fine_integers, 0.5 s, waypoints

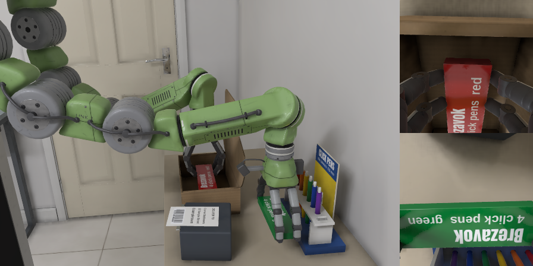R 667 -232 67, 0 0 -100, 1 100 0, 126, tips 18 -82 141, 18 81 141, -18 82 141, -18 -82 141. L 530 41 59, 0 -15 -99, 100 -1 0, 45, tips 18 31 147, 18 -30 146, -18 -30 146, -18 30 146. Base. Camera 444 -904 535, 8 93 -35, 99 -9 -4
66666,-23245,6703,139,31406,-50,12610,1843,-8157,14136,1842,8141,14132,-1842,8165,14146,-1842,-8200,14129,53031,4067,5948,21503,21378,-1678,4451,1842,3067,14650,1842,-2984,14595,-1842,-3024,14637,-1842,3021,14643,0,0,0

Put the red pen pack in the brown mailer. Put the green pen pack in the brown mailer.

66637,-23176,6768,139,31408,-59,12610,1843,-7426,14440,1842,6912,14639,-1842,6950,14650,-1842,-6875,14661,53046,4140,2210,21415,21323,-1683,2977,1842,2866,14550,1842,-2685,14495,-1842,-2624,14537,-1842,2621,14543,-9,-2,-2
